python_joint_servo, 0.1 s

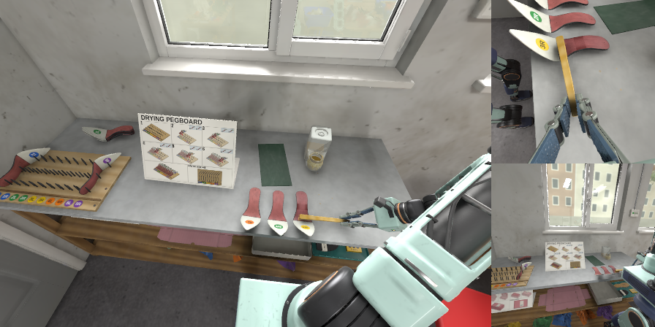R joints 50 54 -2 106 43 50 -2, 375 -205 38, 19 56 -80, 97 0 23, 13. Torso joints 404. Base. Head 6 49. Camera -2 143 758, 66 7 -75, 10 -99 0
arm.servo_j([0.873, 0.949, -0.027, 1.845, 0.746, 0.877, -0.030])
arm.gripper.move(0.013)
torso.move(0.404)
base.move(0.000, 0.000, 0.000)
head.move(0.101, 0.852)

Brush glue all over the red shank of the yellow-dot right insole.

arm.servo_j([0.839, 0.924, -0.009, 1.929, 0.799, 0.815, -0.058])
arm.gripper.move(0.009)
head.move(0.098, 0.850)
